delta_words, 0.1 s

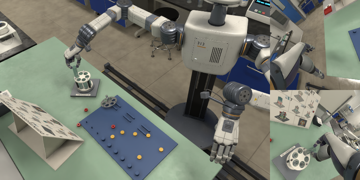R -395 823 950, -9 100 -1, -95 -8 -31, 9, tips 15 30 124, 15 64 125, 7 45 63, -10 42 56, -22 41 51. L 265 778 407, 0 100 0, 36 0 93, 96, tips 15 12 123, 21 -106 124, 4 -106 125, -13 -107 122, -28 -104 102. Base. Camera 1008, -4 74 67, 100 6 0

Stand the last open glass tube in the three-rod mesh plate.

R up 1 close 9t501512497i502489497m500500500r500499501l501500500 L right 0 B500500500
